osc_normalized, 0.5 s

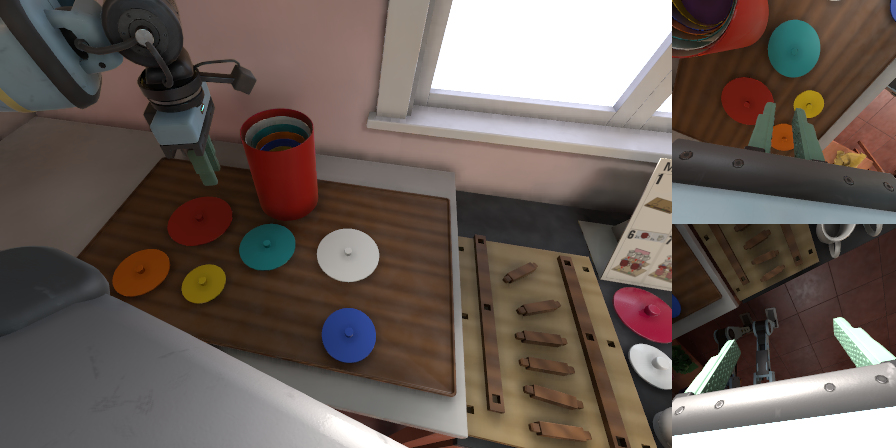R 327 -302 317, 0 0 -100, 1 -100 0, 110. L 451 359 217, 1 0 -100, -86 -50 -1, 21. Base. Head 24 52. Camera 200 30 544, 56 25 -79, 41 -91 0

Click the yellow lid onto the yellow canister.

[0.000, 0.000, 0.000, 0.000, 0.000, 0.000, -1.00, -0.375, 0.053, -0.550, 0.000, 0.000, 0.000, 0.61, 0.000, 0.000, 0.000, 0.000, 0.000]
